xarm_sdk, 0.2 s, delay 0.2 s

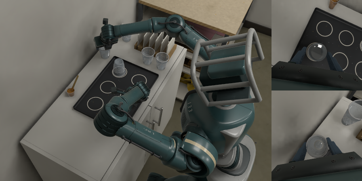R 686 -221 876, 37 -33 -87, -64 -77 1, 64. L 433 68 855, 49 9 -87, 18 -98 0, 69. Base. Camera 26 707 2002, 27 -54 -80, -88 -48 3
right.set_servo_cartesian([685.6, -221.3, 876.1, 179.1, -30.0, -39.6])
right.set_gripper_position(495)
left.set_servo_cartesian([432.7, 67.9, 855.5, 179.8, -30.0, 10.5])
left.set_gripper_position(529)
base.move(0.0, 0.0, 0.0)

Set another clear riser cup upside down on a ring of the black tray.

right.set_servo_cartesian([685.3, -221.1, 879.4, 179.1, -29.9, -39.5])
right.set_gripper_position(469)
left.set_servo_cartesian([432.6, 68.1, 859.4, 179.7, -30.1, 10.5])
left.set_gripper_position(586)
base.move(-0.2, 0.0, 0.0)
